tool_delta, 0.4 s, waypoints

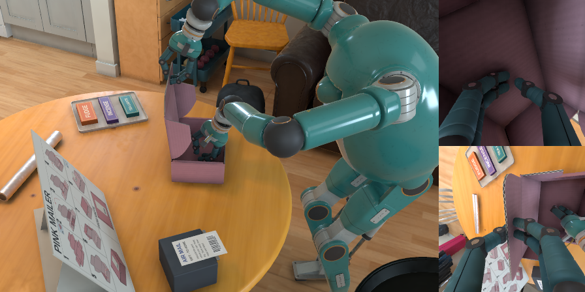R -115 691 1239, -41 91 2, 91 41 -2, 0, tips 0 -6 145, 12 9 145, -12 9 145. L -22 948 1213, -38 90 23, -76 -44 48, 7, tips 0 13 145, 12 -11 146, -12 -11 146. Base. Camera 970, 2 60 80, 100 -4 0

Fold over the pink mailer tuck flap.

R501538510519500500500t500527482i500479488m500479488 L501490514501500500520t500501501i500483506m500479506 B500500500
